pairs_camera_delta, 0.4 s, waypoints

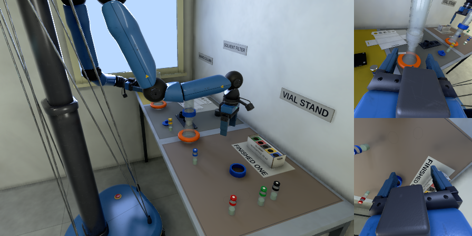R 232 45 977, 1 89 46, 57 -39 73, 90. L -220 -202 1458, 96 25 -14, -24 45 -86, 76. Base. Camera 1419, -2 -89 -46

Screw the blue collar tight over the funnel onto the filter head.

R: position x=+26 y=+131 z=-94 rotation rx=-0.4 ry=-7.7 rz=-4.1 | L: position x=+0 y=+0 z=+0 | base forward=+0 left=+0 turn_left=+0.0
